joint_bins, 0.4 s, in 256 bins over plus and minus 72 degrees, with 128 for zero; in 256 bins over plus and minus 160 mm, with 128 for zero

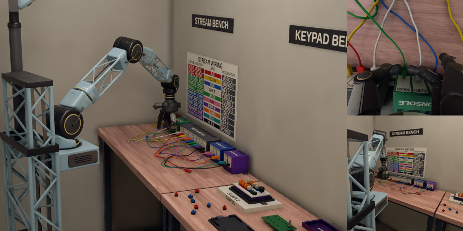R joints -14 51 11 73 -10 58 -51, 832 276 44, 0 -1 -100, 22 97 -1, 11, tips 0 -19 159, 30 95 177, 0 15 161, -30 99 174. Torso joints 469. Base. Camera -899 -2158 818, 57 79 -23, 81 -58 1

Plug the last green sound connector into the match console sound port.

127 125 127 133 126 121 130 21 128 128 128 128 128 128 128 128 128 128 128 128 128 128 128 128
